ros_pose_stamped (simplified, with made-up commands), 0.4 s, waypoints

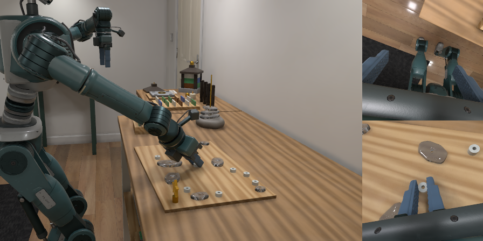R 430 -530 25, 66 25 -71, 36 -93 0, 15. L 309 170 250, 0 0 -100, 0 -100 0, 110. Base. Camera 19 -1359 387, 39 89 -25, 92 -39 2
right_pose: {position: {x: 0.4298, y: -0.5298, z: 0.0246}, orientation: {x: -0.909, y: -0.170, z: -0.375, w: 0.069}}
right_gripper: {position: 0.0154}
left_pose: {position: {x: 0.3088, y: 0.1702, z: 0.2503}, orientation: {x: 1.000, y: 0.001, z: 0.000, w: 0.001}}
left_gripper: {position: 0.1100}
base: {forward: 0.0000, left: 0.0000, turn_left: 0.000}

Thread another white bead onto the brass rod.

right_pose: {position: {x: 0.4318, y: -0.5281, z: 0.0409}, orientation: {x: -0.909, y: -0.169, z: -0.374, w: 0.068}}
right_gripper: {position: 0.0000}
left_pose: {position: {x: 0.3090, y: 0.1699, z: 0.2503}, orientation: {x: 1.000, y: 0.001, z: 0.000, w: 0.001}}
base: {forward: 0.0000, left: -0.0001, turn_left: 0.000}
